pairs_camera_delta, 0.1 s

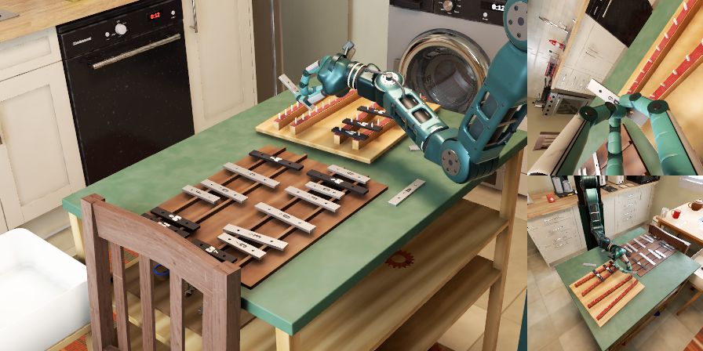R 92 -205 1758, -65 19 74, 45 88 17, 11, tips 0 10 142, 14 8 152, -13 8 151. Base. Camera 802, -5 -87 -48

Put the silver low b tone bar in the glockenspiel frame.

position x=+21 y=-14 z=+46 rotation rx=-9.2 ry=+3.4 rz=-10.5 grip=-11 thumb thumb_x=+0 thumb_y=+1 thumb_z=+0 index index_x=-23 index_y=-13 index_z=-16 middle middle_x=+23 middle_y=-14 middle_z=-16 | base forward=+0 left=+0 turn_left=+0.0
